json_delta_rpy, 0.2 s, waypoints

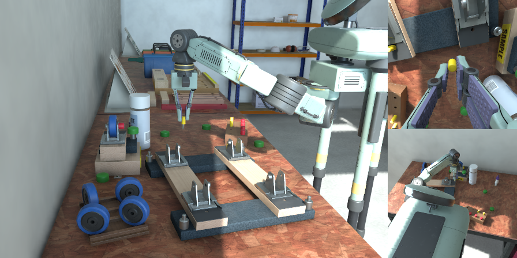R 722 37 171, -1 0 -100, 100 -4 -1, 12. Base. Camera 865 1224 513, -14 -94 -31, -99 14 3

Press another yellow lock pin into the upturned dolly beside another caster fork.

{"arm": {"position": {"x": 36.9, "y": 34.5, "z": -5.1}, "rotation": {"roll": 0.4, "pitch": -0.4, "yaw": -2.0}, "grip": 0.00}, "base": {"forward": -0.2, "left": 0.0, "turn_left": 0.0}}
